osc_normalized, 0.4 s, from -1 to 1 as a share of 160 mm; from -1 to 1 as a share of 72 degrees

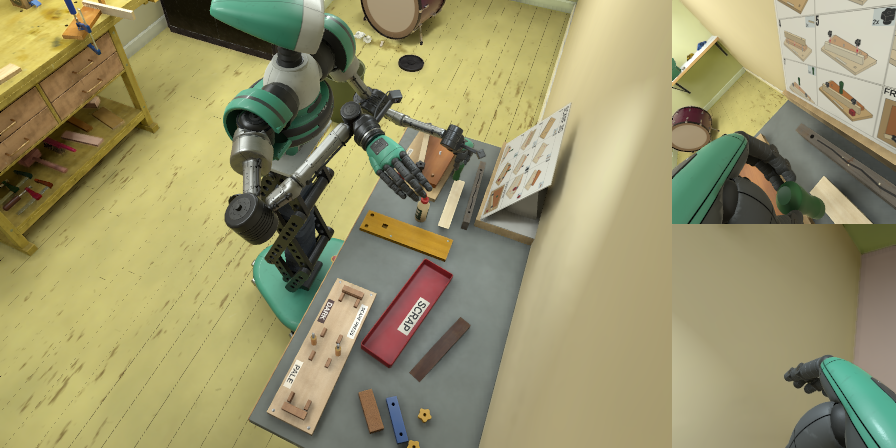R 480 -297 610, 81 -14 -57, 32 -71 63, 96, tips 15 -12 123, 21 106 124, 4 106 125, -13 107 122, -28 104 102. L 511 266 149, 1 0 -100, -26 -97 0, 26, tips 14 -25 124, 24 -66 125, 6 -66 126, -10 -42 56, -22 -41 51. Base. Camera 593 -984 1375, -25 54 -81, 91 42 0

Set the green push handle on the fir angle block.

[0.000, 0.000, 0.000, 0.000, 0.000, 0.000, -1.00, 0.000, 0.000, 0.000, 0.000, 0.000, 0.000, 0.000, 0.000, 0.000, 0.000, 0.000, 0.000, 0.000, 0.000, 0.000, -0.219, 0.315, 0.020, 0.002, 0.002, 0.222, 0.78, 0.007, -0.001, -0.001, 0.000, 0.000, 0.000, 0.000, 0.000, 0.000, 0.001, -0.010, -0.007, 0.000, 0.000, 0.000, 0.000, 0.000, 0.000]
